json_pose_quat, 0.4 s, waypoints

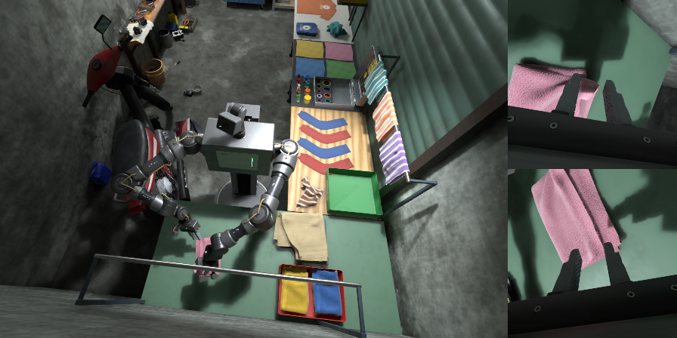R 486 -202 885, 41 36 -84, -9 -89 -44, 32. L 668 -138 885, 41 -36 -84, 10 -90 43, 32. Base. Camera 771 124 2278, -48 -3 -88, -9 100 2
{"right": {"position": [0.486, -0.202, 0.885], "rotation": [0.210, -0.954, 0.092, -0.194], "gripper": 0.032}, "left": {"position": [0.668, -0.138, 0.885], "rotation": [0.206, 0.955, 0.096, 0.193], "gripper": 0.032}, "base": [0.000, 0.000, 0.000]}

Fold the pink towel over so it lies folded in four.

{"right": {"position": [0.486, -0.200, 0.889], "rotation": [0.207, -0.954, 0.088, -0.196]}, "left": {"position": [0.666, -0.138, 0.889], "rotation": [0.202, 0.956, 0.096, 0.191]}, "base": [0.000, 0.000, -0.001]}
